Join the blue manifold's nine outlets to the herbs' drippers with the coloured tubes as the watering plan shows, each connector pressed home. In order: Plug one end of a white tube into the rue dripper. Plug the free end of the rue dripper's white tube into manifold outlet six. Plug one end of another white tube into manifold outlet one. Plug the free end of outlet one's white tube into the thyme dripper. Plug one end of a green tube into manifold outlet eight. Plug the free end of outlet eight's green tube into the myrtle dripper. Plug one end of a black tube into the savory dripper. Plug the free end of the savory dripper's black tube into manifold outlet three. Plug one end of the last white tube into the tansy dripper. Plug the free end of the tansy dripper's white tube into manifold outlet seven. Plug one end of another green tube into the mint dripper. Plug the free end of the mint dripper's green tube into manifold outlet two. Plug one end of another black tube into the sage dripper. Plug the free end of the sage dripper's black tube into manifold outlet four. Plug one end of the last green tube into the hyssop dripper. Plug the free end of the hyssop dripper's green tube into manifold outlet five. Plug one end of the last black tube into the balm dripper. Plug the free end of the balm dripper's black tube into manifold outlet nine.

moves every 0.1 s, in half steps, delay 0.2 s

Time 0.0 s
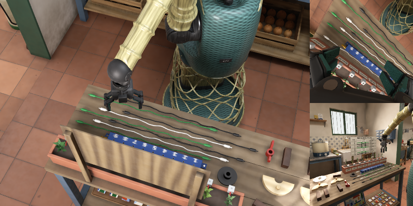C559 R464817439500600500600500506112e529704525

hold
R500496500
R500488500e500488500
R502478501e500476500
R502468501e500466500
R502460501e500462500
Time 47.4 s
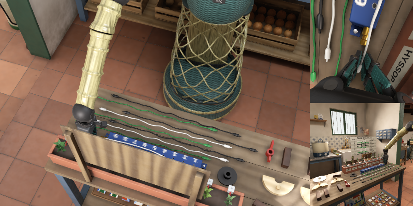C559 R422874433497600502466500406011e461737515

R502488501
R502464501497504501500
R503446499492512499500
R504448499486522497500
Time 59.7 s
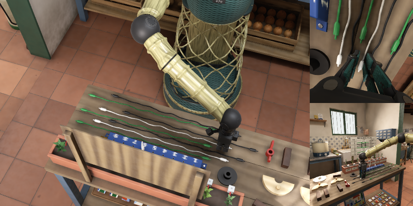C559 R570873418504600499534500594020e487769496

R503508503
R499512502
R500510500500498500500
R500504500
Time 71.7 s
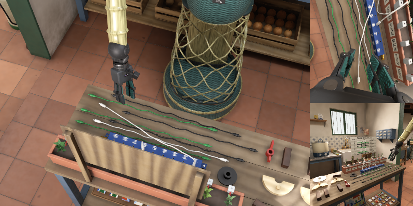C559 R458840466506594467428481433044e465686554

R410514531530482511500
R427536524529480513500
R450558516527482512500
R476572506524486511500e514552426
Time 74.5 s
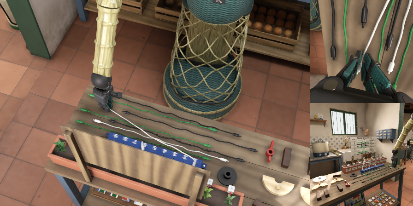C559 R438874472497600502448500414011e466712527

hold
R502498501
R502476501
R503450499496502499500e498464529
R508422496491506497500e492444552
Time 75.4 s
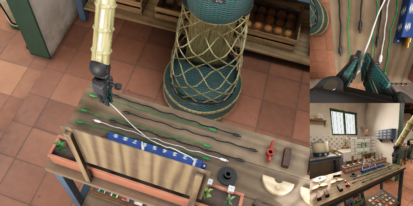C559 R440856471500600492443494418011e465700537

R570430472472520490500e502454558
R586456468473520488500e506470536
R599478464471518487500e507486515
R601492462470518489500e506496502
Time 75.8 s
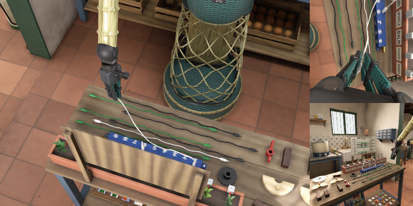C559 R456838465505595469429481432011e466685553

R601496462470520489500
R603496463470520489500
R603496463470518489500e506512477
R603496463470518489500e507518469
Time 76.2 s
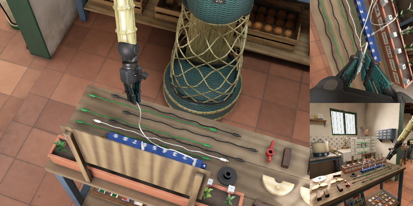C559 R478836457505585448418474449011e469685552

R606496462470518489500e510524461
R603496463470518489500e515528454
R603496463470518489500e522534446
R601496462470520489500e529538438
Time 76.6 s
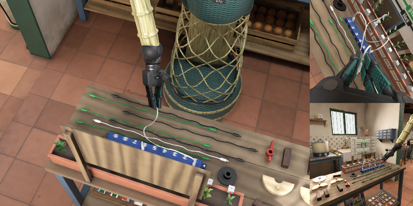C559 R501835449502571430410471468011e474689543

R603498463470520489500e540542432
R603496463469518491500e551546429
R603496463469518491500e563548427
R604496461470518489500e571552428
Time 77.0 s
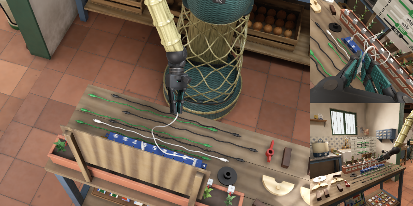C559 R523834441495554416404473488011e483696530

R599498457470518489500e575556429
R575498440469520491500e566562435
R547498424469520491500e551566442
R510500410470518489500e527568450
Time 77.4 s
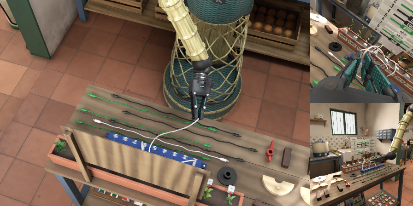C559 R543832430485535407402480508011e499708515

R479498401470518489500e509570457
R465498398469518491500e502572460
R461500398471518492500e503574463
R462502399477514492500e501568468
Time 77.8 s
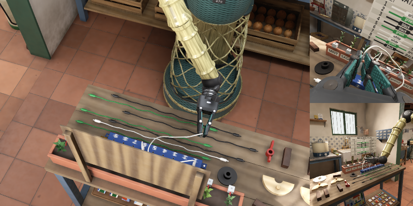C559 R541832409474515405404492525011e503722505

R463504403483510494500e503560474
R467510416
R473516428497502501500
R481518448
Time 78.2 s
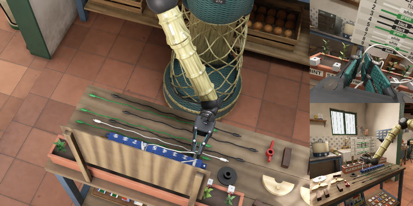C559 R533833388466504406406500534011e503735500

R488516468500498500500
R494512483
R495506492
R497504497
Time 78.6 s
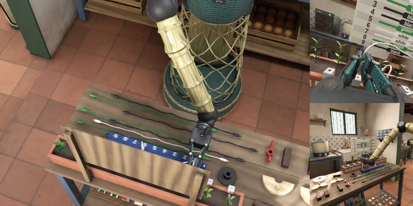C559 R530836380466504406406500534011e503742498

R501502498
hold
hold
R495508502493500502500
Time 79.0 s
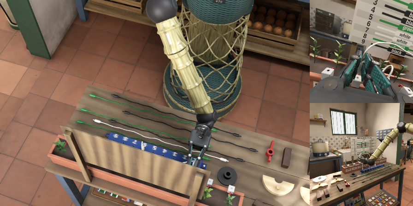C559 R529836379466504406406500534011e503742497

R490514503488500504500
R493516502e509520493
R497514501
R501512503
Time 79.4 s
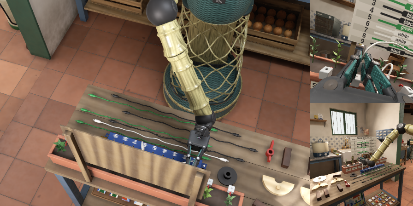C559 R528839380466498406406500534011e504746496

R500514500
R500510500
R501508498500500500500
hold
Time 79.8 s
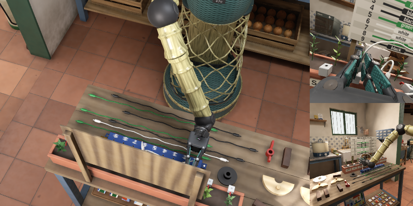C559 R528841380466498406406500534011e504747496

hold
R500512500
R500518500
R500522500
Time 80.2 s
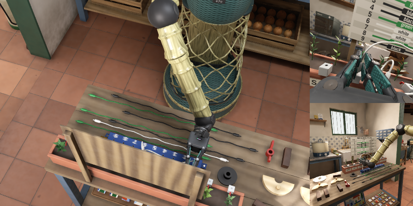C559 R528841380466498406406500534011e504748496

R500524500
hold
hold
R501508498
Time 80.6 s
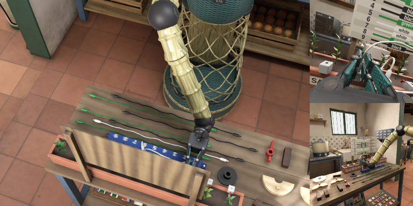C559 R528843380466497406406500534011e504750495

R501502498
hold
hold
hold
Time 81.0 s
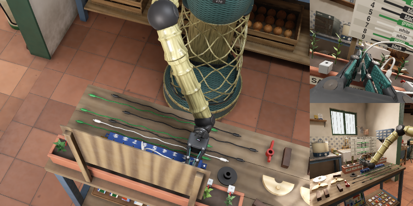C559 R528843380466498406406500534011e504749495

R500502500500500500533
hold
R501500498
hold
hold
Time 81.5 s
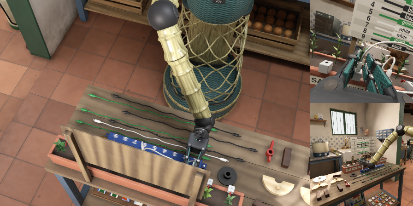C559 R528843380466498406406500534032e504749495

hold
R503500514
R512498536e503482503
R522496561502498501500e506468507
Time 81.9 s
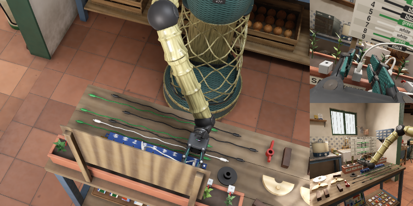C559 R528843381466498406406500534044e504749495

R532496582507498505500
R536498594512496507500
R538496599519494511500e508438520
R538496599527492514500e514428524
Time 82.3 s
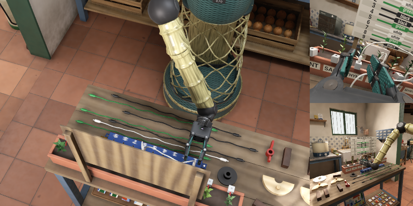C559 R535842398468502405405496532044e504740498

R539494602531490515500e515424529
R531494601531490515500e512424532
R520492601531490514500e508422537
R490492590533488514500
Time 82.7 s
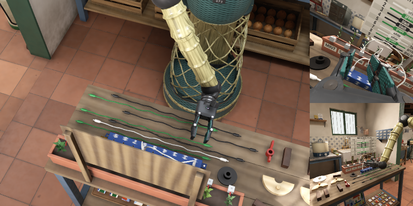C559 R542841420474519405405479522044e507724504

R447492570533488514500
R411496551532488512500e436432558
R399500538533488510500e432436563
R397498532533488510500e434440565
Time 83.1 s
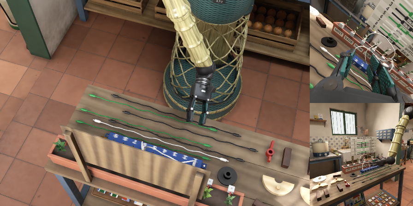C559 R533840436480539410406466506044e499708515

R398496533533488510500e439444567
R397496532533486510500e447448568
R397498532531486507500e455452564
R397498532531484507500e463456561
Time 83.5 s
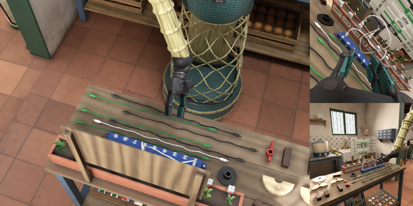C559 R510839443485558420409460488044e485696529

R399496531531484507500e470462557
R398496533531484507500e477466551
R397496532530482507500e484472543
R397496531530482507500e486478538
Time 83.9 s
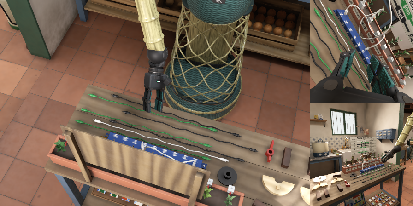C559 R487839450491574434414460467044e477688542

R397496531530482507500e486486531
R397496531530480507500
R397496531528480506500
R397498531528480506500
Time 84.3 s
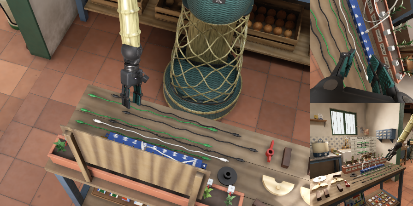C559 R467838457496585448421465449044e473685548

R399498531528478506500
R399496531526476505500e469512508
R397496531525476507500e466516505
R395498530525476507500e468522499
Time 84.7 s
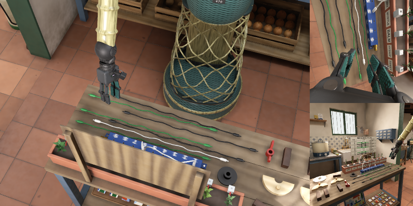C559 R441837465501595469435477428044e465687553

R398500529525476507500e470526495
R408518524525474507500
R422544514523474508500
R448568502521476508500
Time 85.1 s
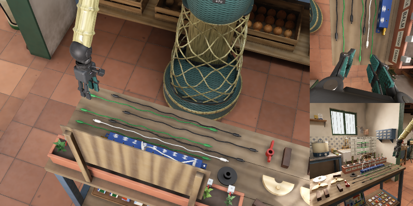C559 R419838472501599487451489413044e457693552

R475580493517480506500
R495570490511486506500
R502548494507492505500
R503528497
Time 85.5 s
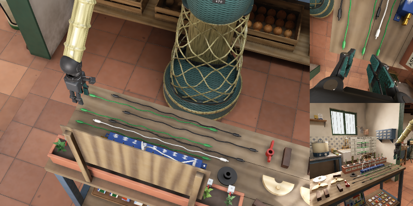C559 R411854472498600500465499406044e454706541

R503516499499498502500
R501508498
hold
R502500501
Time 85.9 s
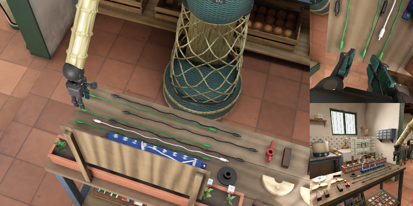C559 R411859471497600501467500406044e455709537

hold
hold
R509514493500500500476
R517532487
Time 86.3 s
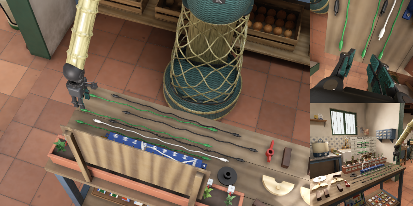C559 R411859471496600501467500406044e455709537

R521544484e500530477
R521546484500498500500
R514540490
R508532496
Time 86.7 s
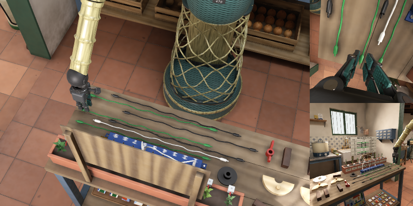C559 R415868468497600502468500405020e455715532

R504524499
R502518501
R500510500
hold
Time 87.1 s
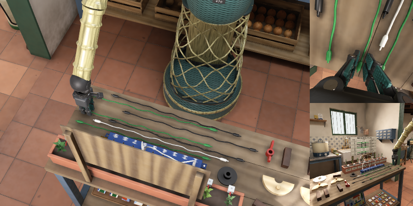C559 R416874468497600502468500405020e455719529

hold
R503502499500500500490
R503502499500500500490
R503502499499500502490
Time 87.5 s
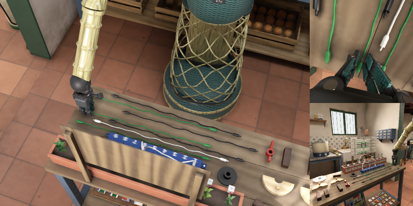C559 R416874468497600501468500405019e454719530

R500500500499500502494
R500500500500500500494
R500500500500500500494
R500486500
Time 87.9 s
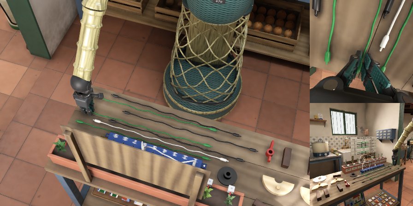C559 R416874468497600501468500405011e455719529

R502462501499502502500
R506442500496510501500
R512436502490520498500
R515442501485528499500
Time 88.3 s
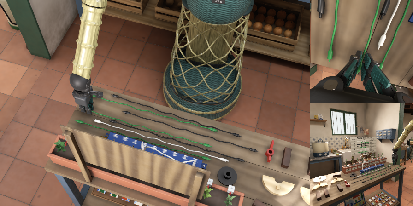C559 R417867468496600500465498406010e457714532

R519456501483532500500e515454529
R526464499483532500500
R532468501481532499500
R536470500480532501500
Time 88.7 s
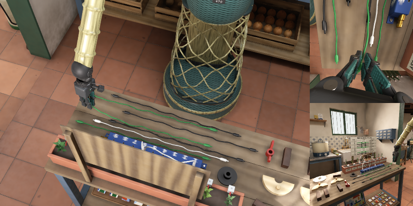C559 R421857467495599488444487418010e460703538

R539476499478530503500
R542480496477528504500
R544486495475528504500
R546488491473526503500
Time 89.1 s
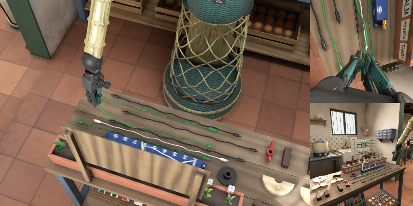C559 R429851467489596473427474436010e468695541

R546492491474526501500
R548494492472524500500
R548494492470522502500
R548494490470520502500e497498501
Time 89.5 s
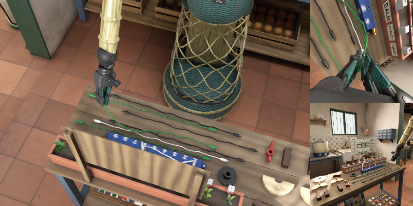C559 R439849465480588457417461459010e473691541

R548494490468520501500e489504500
R551494489466518500500
R550494491467514498500
R548496490465512498500
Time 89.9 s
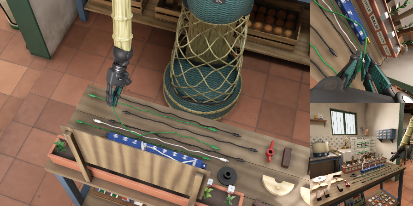C559 R450848463471575441413453483010e471692542

R548496490463512495500
R548494490462510493500e449546494
R549494488462508493500e452552487
R550496486462508493500e451560482
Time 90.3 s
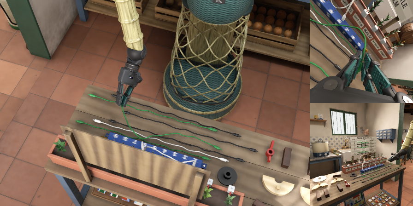C559 R459847461467561428411454501010e463697542

R545498482463506491500e456566480
R536502477464504489500e458570476
R526504469464504487500e460576475
R514508462464504487500e460580477
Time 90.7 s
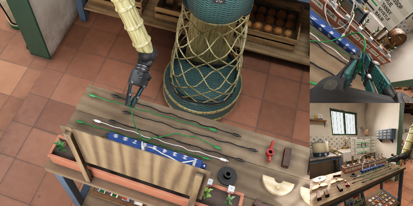C559 R470846457466539415409465520011e452712537

R500512460465502485500e465582479
R490514458464502482500
R488514457464502482500
R483516449468502484500
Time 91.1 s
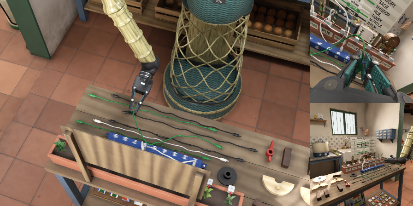C559 R471848449466520408406483531011e444729532

R477520436473502486500e486570480
R473524428483500489500e500554477
R475526429
R479524441498500499500
